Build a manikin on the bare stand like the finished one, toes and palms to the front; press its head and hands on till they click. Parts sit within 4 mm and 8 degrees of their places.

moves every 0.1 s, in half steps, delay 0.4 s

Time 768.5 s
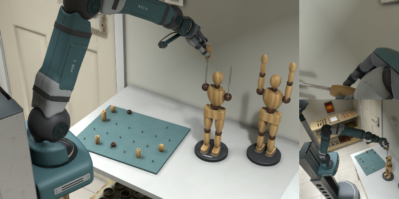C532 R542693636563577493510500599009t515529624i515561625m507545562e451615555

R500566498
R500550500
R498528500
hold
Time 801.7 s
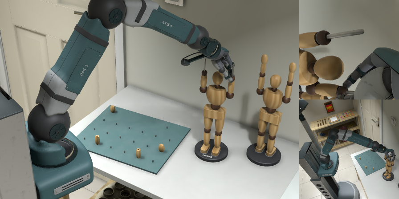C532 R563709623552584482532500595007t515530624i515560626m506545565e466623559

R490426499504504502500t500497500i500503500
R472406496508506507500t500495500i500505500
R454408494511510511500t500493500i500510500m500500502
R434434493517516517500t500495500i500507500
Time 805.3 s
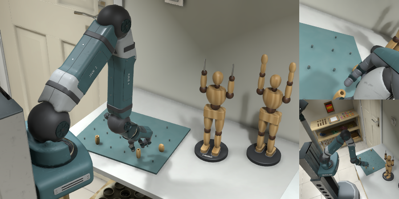C532 R484781616486596523585500553013t515526624i515565625m506543574e468642584

Rt500501499i500498499
R500500500t500505498i500494497m500500499
Rt500508498i501492497m500500497
hold
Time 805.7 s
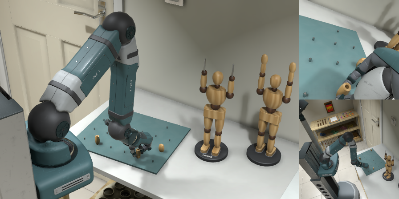C532 R484787616486596523585500553007t515530625i516560626m506543574e471649588

Rm500500497
Rm500500497
R500496500m500500497
R500478500m500500497
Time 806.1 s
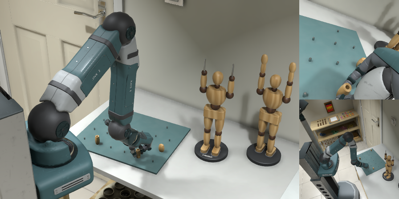C532 R484787616486596523585500553006t515531624i516559625m506543572e471649588

R500454500
R504424500m500500497
R508400501500502500500
R516390501500504500500m500500497
R524388500500506500500
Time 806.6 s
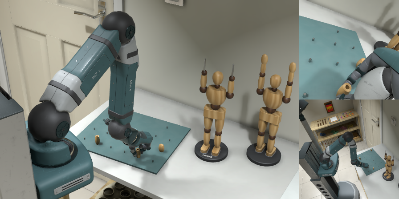C532 R484785616486596523585500553006t515531624i516559625m506544568e471648587

R536390501500508500500
R546392504500508500500m500501498
R554398504498510500500
R562404505498510500500
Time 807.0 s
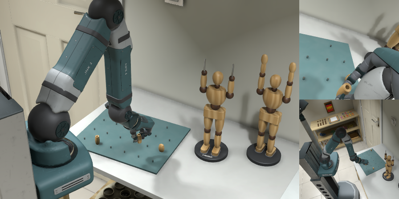C532 R486767616486596524586500552006t515531624i516559625m507544565e462630575

R572408504500512500500
R578414504500514500500
R584420502500514500500
R590424503500512500500
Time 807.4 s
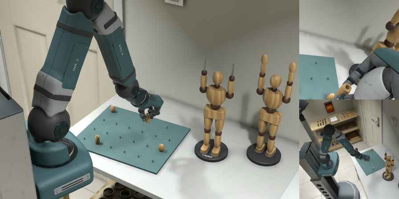C532 R495745616487596524589500546006t515531624i516559625m507545563e451616558

R592428503500512500500
R594430503500512500500
R594432503500512500500
R596432503500510498500
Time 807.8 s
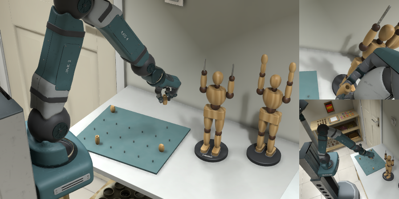C532 R510726617489596525592500538006t515531624i516559625m507545563e446612549

R596432503500510498500
R596432503500510498500
R594432503500510500500
R594434503500510500500
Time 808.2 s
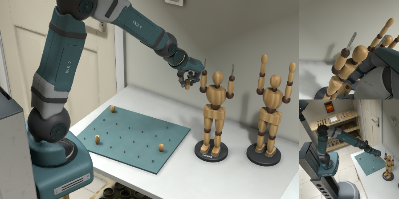C532 R529711618491596526595501530006t515531624i516559625m507545563e449613548

R590438503500508498500
R582448502500506498500
R550476502500504498500
R520502500
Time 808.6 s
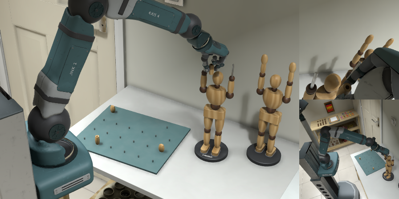C532 R549697619493596526597501523006t515531624i516559625m507545563e456616550

hold
hold
hold
R499506508
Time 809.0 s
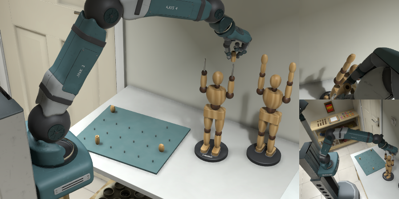C532 R564687620494596526598501519006t515531624i516559625m507545563e465621553

R499510516500498500500
R499512514
R502512504
R502508500t502508498
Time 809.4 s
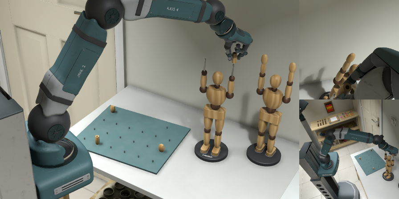C532 R565688620495596527598500518006t515531624i516559625m507545563e465621553

R504508500
R504510500
R500512500
hold
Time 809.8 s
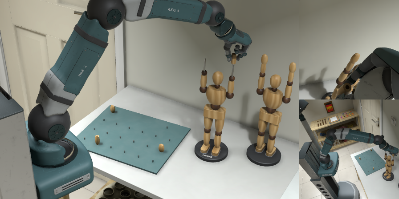C532 R565691622495596527598500519006t515531624i516559625m507545563e466622554

hold
hold
R500524500
R500546500
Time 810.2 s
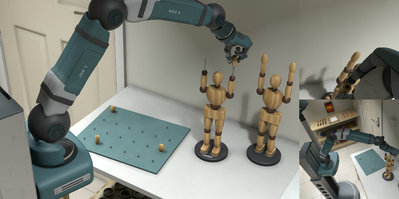C532 R565693622495596527598500519006t516531624i516559625m507545563e467622555

R500554500
R500544500
R500526498
hold
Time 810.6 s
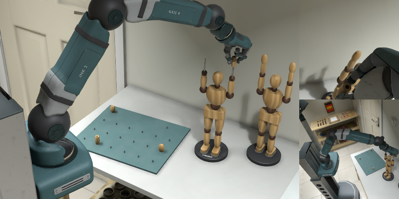C532 R565694622495596527598500519006t516531624i516559625m507545563e467622555

Rt500508498i501493498
hold
hold
R500500500t500504499i501496499
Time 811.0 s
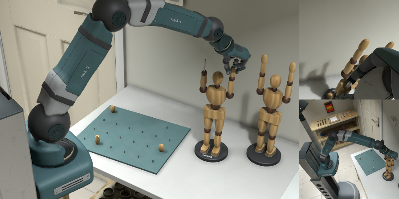C532 R565703622495596527598500519006t516531624i516559625m507545563e469624556

R500490500t501500500i500499500
R496458502t500498500i499502500
R488422501t500496500i499504500
R468404504500496500500t500491500i500511500m500500502
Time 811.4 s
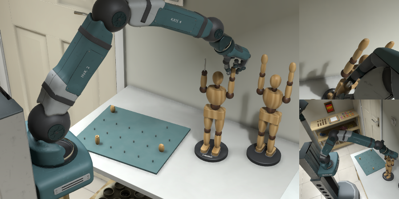C532 R565703622495596527598500519006t516532624i516560625m507545563e469624556

R445410506500494500500t500493500m500497504
R419440510500490500500i500506500m500499507
R399476512500488500500m500500506
R389506513500486500500m500501506
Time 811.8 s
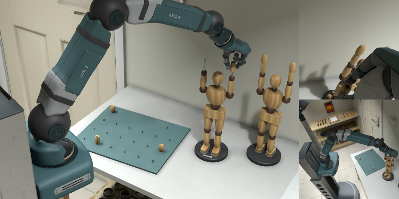C532 R564695622495596527598500519009t516529624i515562626m507545563e466622555

R389522513500486502500m500500502
R388534515500484502500m500500502
R388538515500484502500m500500502
R390542516500482502500
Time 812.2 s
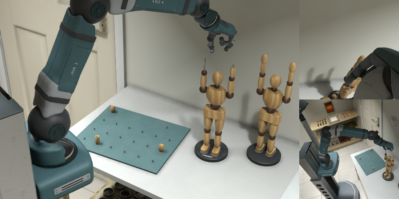C532 R549683624493596527597499526020t516523624i515571626m507543569e454615550

R390544516500482502500t499501500
R390546516500480502500
R392546516500480500500
R392548516500480500500
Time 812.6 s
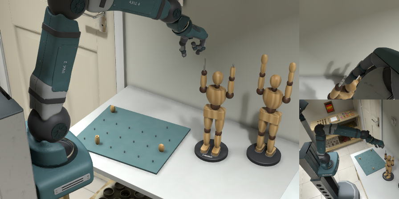C532 R526689626491596526593499536020t516522624i515571626m507543573e442610544

R394548516500480502500
R395552514500478502500
R395554514500478502500
R397562514500478502500
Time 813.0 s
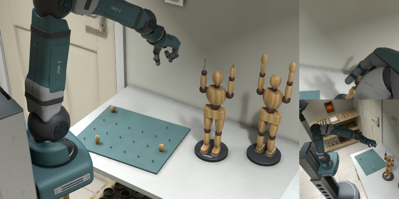C532 R504698629487596524588499548019t515523624i515571626m507543574e435609540

R403566515500478502500
R409574515500478500500
R413580513500478500500
R419588512500480502500
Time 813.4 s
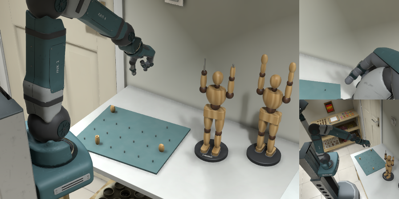C532 R483709631484596522579500561019t515523624i515571626m507543574e432608539

R427592510500482502500
R435598509500484502500
R443602508502486500500
R453608506502490500500
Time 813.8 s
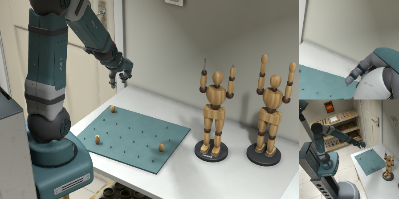C532 R464724634481596519569500573019t515523624i515571626m507543574e433609546

R461610505500492502500
R472612504500494500500
R480612502500494500500
R488602501
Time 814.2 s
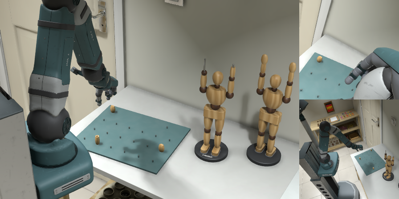C532 R451744635478596516560500580019t515523624i515571626m507543574e436615564

R492584499
R496548500502500500500
R500518500
hold
